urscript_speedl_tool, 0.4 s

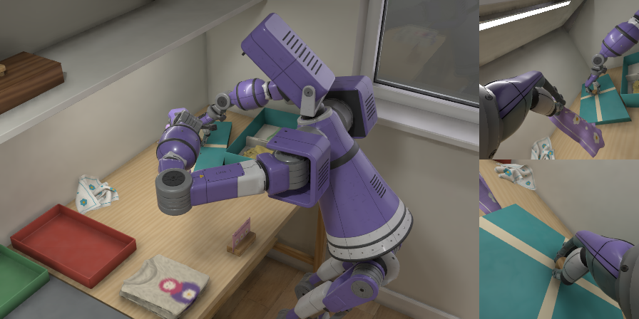R -166 1242 1984, -3 100 -2, -99 -3 10, 15, tips 16 35 122, 22 62 124, 4 68 124, -12 62 122. L -191 983 1640, -13 90 42, 26 43 -86, 0, tips 14 -50 122, 23 -58 128, 4 -42 123, -13 -47 122. Base. Camera 1281, 0 55 83, 100 0 0

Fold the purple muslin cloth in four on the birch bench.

speedl(in_tool([0.000, 0.000, 0.000, 0.00, 0.00, 0.00]), a=5) # right
rq_move(255) # right
set_thumb([0.000, 0.000, 0.000]) # right
set_index([0.000, 0.000, 0.000]) # right
set_middle([0.000, 0.000, 0.000]) # right
set_ring([0.000, 0.000, 0.000]) # right
speedl(in_tool([-0.045, 0.052, 0.006, 0.02, 0.01, 0.04]), a=5) # left
rq_move(254) # left
set_thumb([0.000, 0.000, 0.000]) # left
set_index([0.000, 0.000, 0.000]) # left
set_middle([0.000, 0.000, 0.000]) # left
set_ring([0.000, 0.000, 0.000]) # left
set_base([0.000, 0.000, 0.000])
